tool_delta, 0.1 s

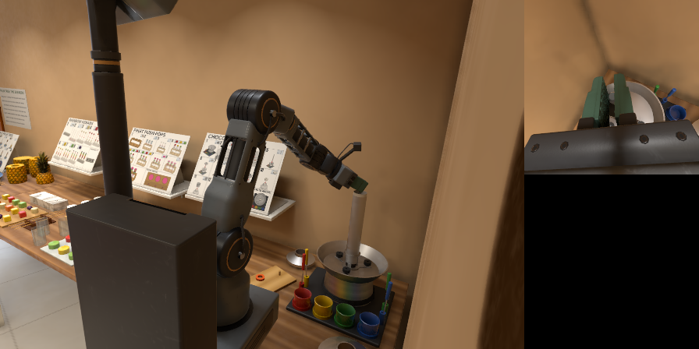R 333 312 979, 87 48 5, 6 0 -100, 10. Base. Camera 727, 1 28 96, 100 -4 0

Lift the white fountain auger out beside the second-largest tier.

R504500498500500500490 B500500500
